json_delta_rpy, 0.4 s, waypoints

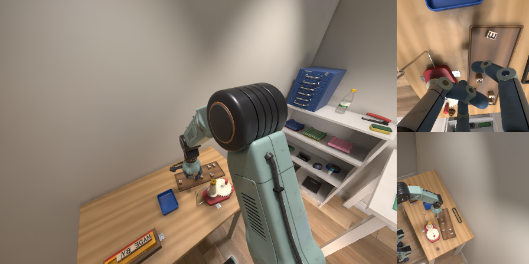R 424 -49 107, -1 0 -100, 75 -66 -1, 36, tips 0 29 102, 21 13 147, -22 13 147. Base. Camera 48 161 707, 68 -46 -57, -56 -83 0

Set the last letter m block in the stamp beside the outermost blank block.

{"arm": {"position": {"x": 9.3, "y": -104.0, "z": -19.2}, "rotation": {"roll": -0.3, "pitch": -0.4, "yaw": -35.9}, "thumb": {"thumb_x": 0.0, "thumb_y": -0.2, "thumb_z": 0.2}, "index": {"index_x": 0.0, "index_y": 0.5, "index_z": 0.7}, "middle": {"middle_x": 0.3, "middle_y": -0.1, "middle_z": -0.1}}}
